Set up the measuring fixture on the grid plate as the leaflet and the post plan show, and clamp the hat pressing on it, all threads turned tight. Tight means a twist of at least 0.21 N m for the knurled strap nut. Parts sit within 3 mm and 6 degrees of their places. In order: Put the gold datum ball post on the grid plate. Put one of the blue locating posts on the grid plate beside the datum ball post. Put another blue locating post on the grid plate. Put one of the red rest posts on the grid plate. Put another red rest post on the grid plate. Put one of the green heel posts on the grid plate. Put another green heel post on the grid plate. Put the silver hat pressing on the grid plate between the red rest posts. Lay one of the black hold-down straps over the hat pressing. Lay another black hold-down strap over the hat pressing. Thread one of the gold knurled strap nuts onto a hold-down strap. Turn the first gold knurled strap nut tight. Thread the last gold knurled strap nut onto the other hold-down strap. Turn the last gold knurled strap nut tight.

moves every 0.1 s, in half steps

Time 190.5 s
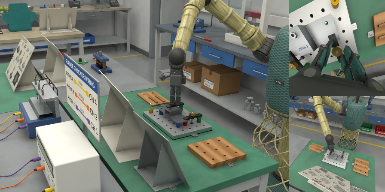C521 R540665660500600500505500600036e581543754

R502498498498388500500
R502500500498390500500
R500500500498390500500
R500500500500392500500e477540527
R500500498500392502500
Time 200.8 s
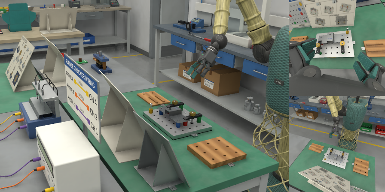C521 R564633670441568456473535590112e624507775

done
